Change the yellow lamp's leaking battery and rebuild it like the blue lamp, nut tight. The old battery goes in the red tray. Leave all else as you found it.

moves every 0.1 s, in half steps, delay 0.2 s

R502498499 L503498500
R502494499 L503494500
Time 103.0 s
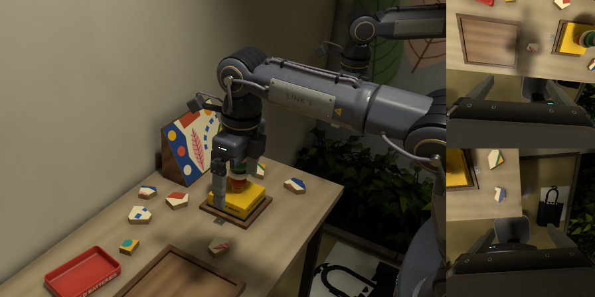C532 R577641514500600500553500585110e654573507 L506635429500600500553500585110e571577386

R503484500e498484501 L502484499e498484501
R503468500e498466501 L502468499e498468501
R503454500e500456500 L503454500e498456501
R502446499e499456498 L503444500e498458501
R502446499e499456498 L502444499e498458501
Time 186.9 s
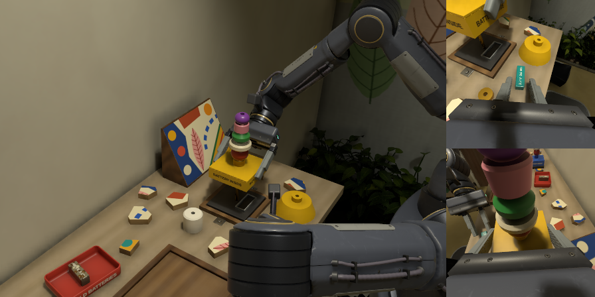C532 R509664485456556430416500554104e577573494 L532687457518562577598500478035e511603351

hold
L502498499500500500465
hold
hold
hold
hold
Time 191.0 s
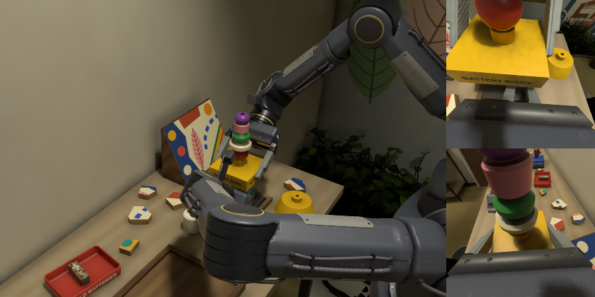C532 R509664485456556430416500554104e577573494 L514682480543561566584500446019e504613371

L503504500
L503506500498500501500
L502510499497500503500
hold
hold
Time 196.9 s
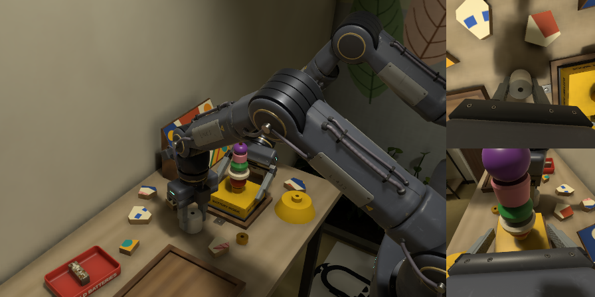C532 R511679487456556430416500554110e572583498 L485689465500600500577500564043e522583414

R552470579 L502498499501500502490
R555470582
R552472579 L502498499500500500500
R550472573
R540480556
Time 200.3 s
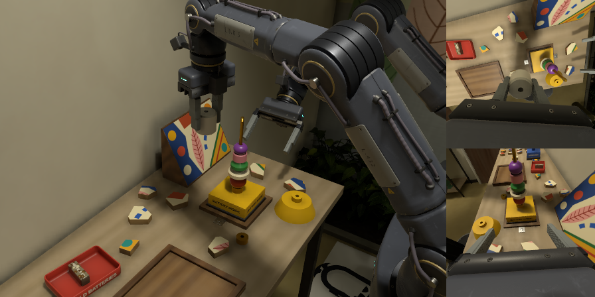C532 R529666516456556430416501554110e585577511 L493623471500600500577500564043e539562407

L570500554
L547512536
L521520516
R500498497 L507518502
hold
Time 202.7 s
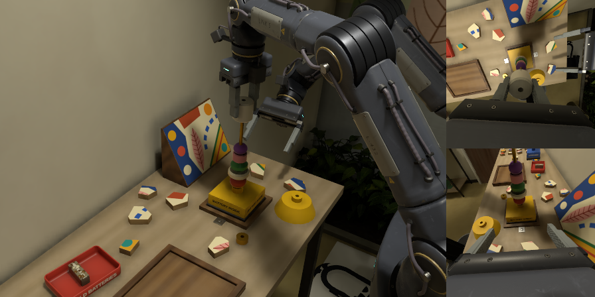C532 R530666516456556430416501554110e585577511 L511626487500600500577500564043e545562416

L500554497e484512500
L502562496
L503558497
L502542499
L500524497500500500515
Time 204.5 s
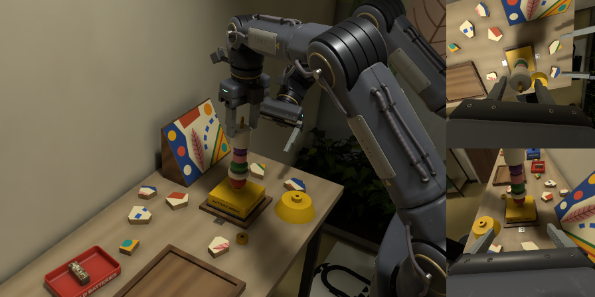C532 R529666516456556430416501554110e585577511 L511635487500600500577500564058e543563416

L580478489500500500495
L603498488500500500489
L612512486
L607526487
L595550487
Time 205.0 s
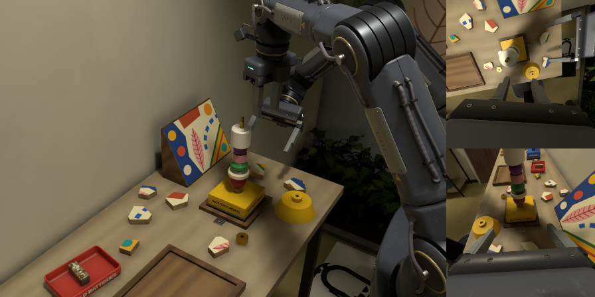C532 R530666516456556430416501554110e585577511 L529625485500600500577500564044e553554410

L570576490
L543598492
L520608496500500500497
L506610498
L502610499
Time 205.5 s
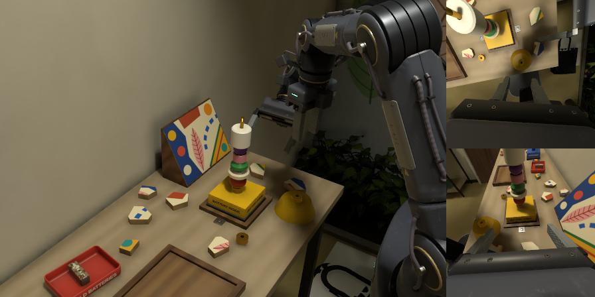C532 R530666517456556430416501554110e585577511 L548643483500600500577500564044e556554413

L500610497502502499497
L500604497
L500580497
L502552499501500502500
L502524499
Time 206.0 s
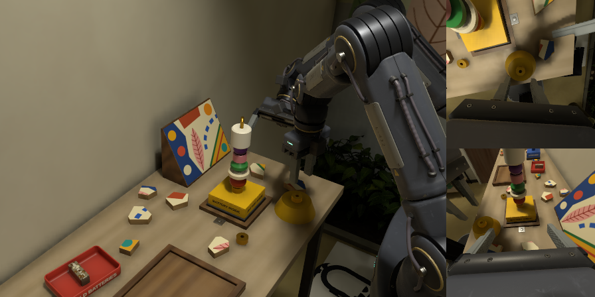C532 R529666517456556430416501554110e585577511 L548669483501600500577500563041e552561422

hold
hold
L500506497
L500516497
L500522497
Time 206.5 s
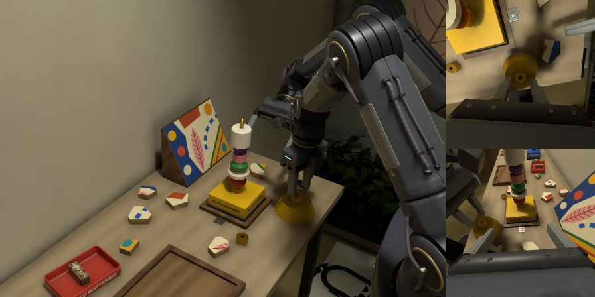C532 R530666517456556430416501554110e585577511 L548676483500600500577500563041e552564426

L499522498
L500520497
L502516499
hold
hold
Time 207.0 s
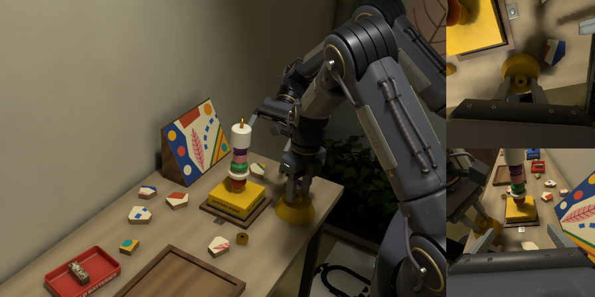C532 R530666517456556430416501554110e585577511 L548682483500600500577500563041e551567429

hold
L500500497500500500460
hold
hold
hold
hold
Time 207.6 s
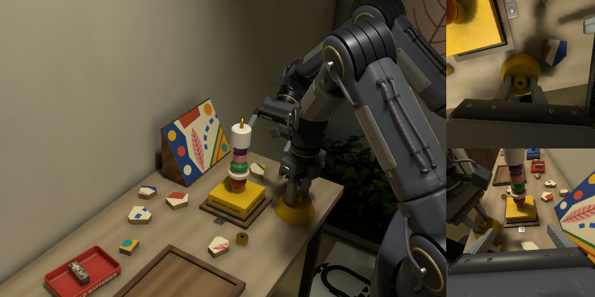C532 R530666517456556430416501554110e585577511 L548683483500600500577500563025e551567429

hold
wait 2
L502480499
L502460499
L502428499
L500404497
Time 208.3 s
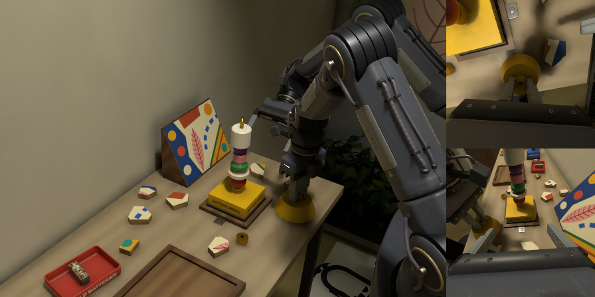C532 R530666517456556430416501554110e585577511 L548679483500600500577500563024e552565427

L500390497
L500386497
L500386497e507470452
L500388497
L499386498
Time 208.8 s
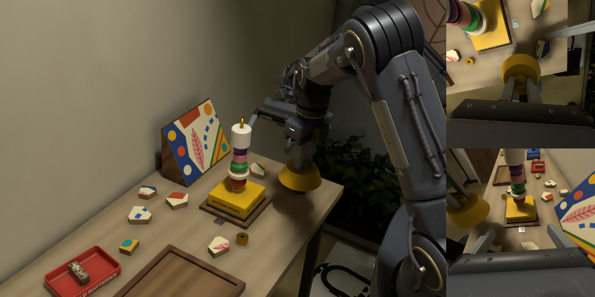C532 R530666516456556430416501554110e585577511 L548655483500600500577500563024e555557417

L499388498
L484390500
L464398502
L433422505
L409448507
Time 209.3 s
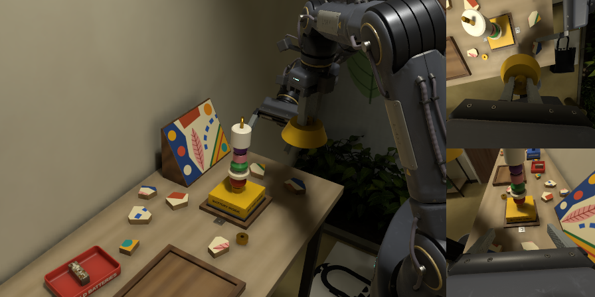C532 R530666516456556430416501554110e585577511 L546626483500600500577500563024e557551407

L394472509
L392490509
L402502508
L416510506
L449526505
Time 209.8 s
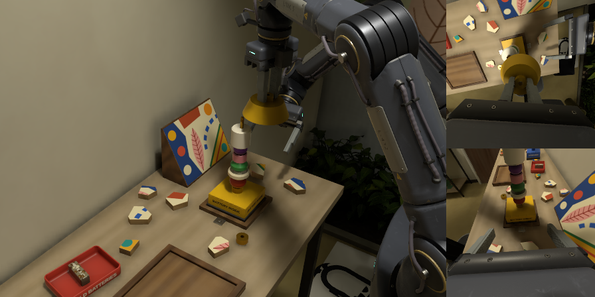C532 R529666517456556430416501554110e585577511 L518616486500600500577500563024e548558413

L474540501
L493542498
L500534497
L503520497
hold
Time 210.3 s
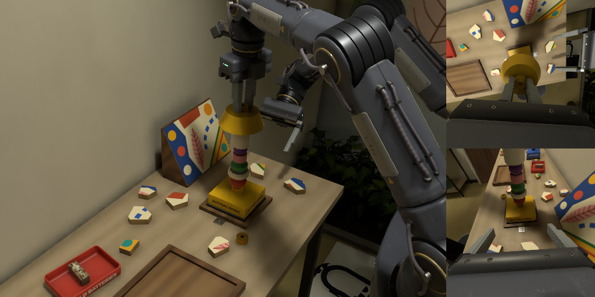C532 R530666516456556430416501554110e585577511 L511624487500600500577500563024e545562416

hold
hold
hold
L502500499500498500500
L502504499
L502508499
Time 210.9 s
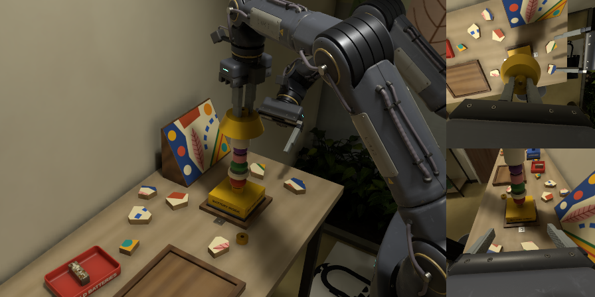C532 R529666516456556430416501554110e585577511 L511626487500600500577500564024e544562416

L500508497
hold
hold
L503498497
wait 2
L500504497
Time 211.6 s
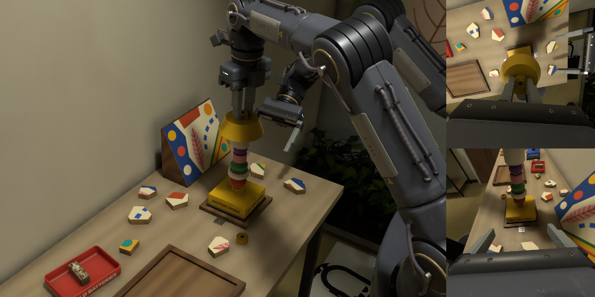C532 R529666516456556430416501554110e585577511 L511628487500600500577500564024e544562416

L500510497
L500520497
L502524499
L503524497
L503530497499500498514
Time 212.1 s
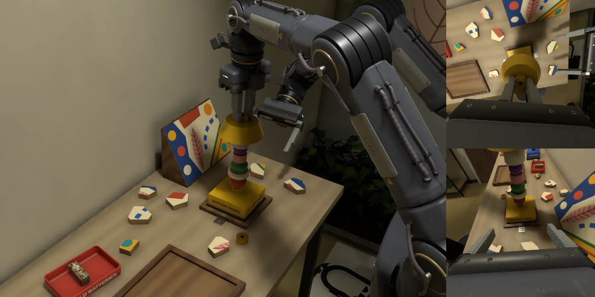C532 R530666516456556430416501554110e585577511 L511630487500600500577500564024e544562416

hold
L500504497
hold
hold
hold
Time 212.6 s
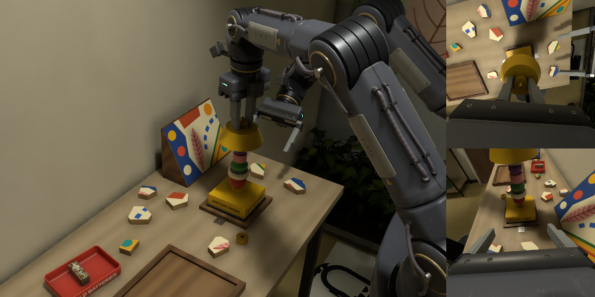C532 R529666517456556430416501554110e585577511 L511634487500600500577500564038e543563416

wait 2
L502480499
L500462497
L502452493
L502456487501498502500
L503468485500488500500
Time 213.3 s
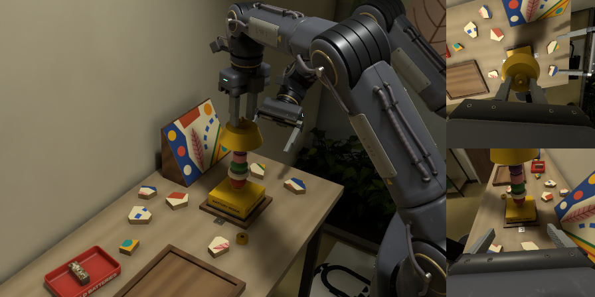C532 R529666517456556430416501554110e585577511 L511631487500600500577500564038e544562416

L503484485500478500500
L503492479500470500500
L503496473500464500500
L504498470500462500500
L502500469500462500500
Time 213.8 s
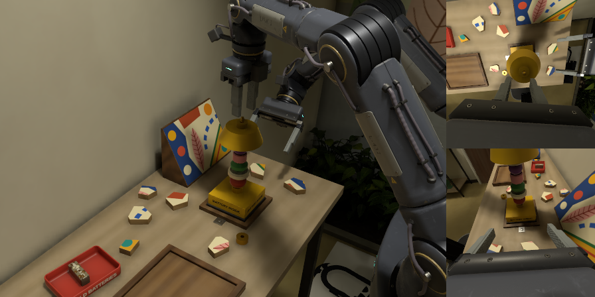C532 R529666517456556430416501554110e585577511 L511624484500600500567500574038e546559413

L504500468500460500500
L504500468500460500500
L504500468500462500500
L504502468500462500503
L502502469500462500500
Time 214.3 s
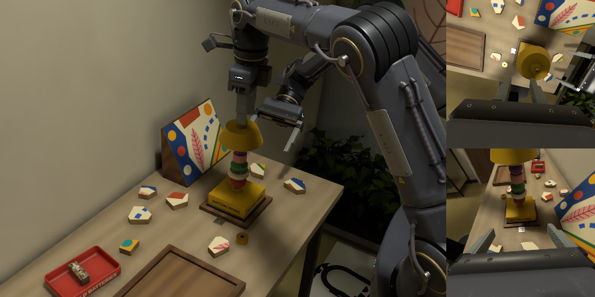C532 R529666516456556430416501554110e585577511 L512624476500600500537500593038e549555407

L502502469500462500500
L502502469500462500500
L504502470500462500500
L505504472500462500500
L503506473500462500500
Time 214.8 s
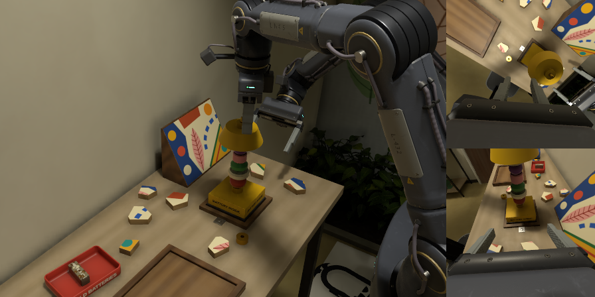C532 R529666516456556430416501554110e585577511 L512625468500600500499500600041e552551401

L502506475500462500500
L502508475500462500500
L503510476500462500500
L503512479500462500500
L503512482500464500500
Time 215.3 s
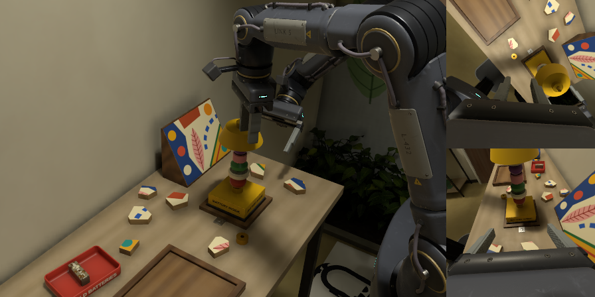C532 R529666516456556430416501554110e585577511 L513627461500600500465500594041e555549397

L503512485500470500500
L503518482500480500500
L503528479500488500500
L503558476
L503588479500498500500
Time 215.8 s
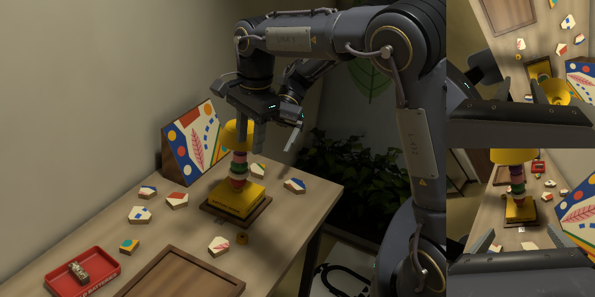C532 R529666516456556430416501554110e585577511 L513631457500600500443500582041e556548396

L501606486500498500500
L502614493
L502610499501498502500
L503610500501496502500
L502610499
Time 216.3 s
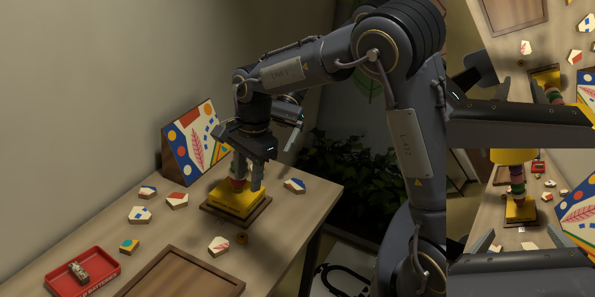C532 R529666516456556430416501554110e585577511 L514656454500600500440500580041e550553403

L502604499500498500500e458546546
L502580499
L502552499
L502522499
hold
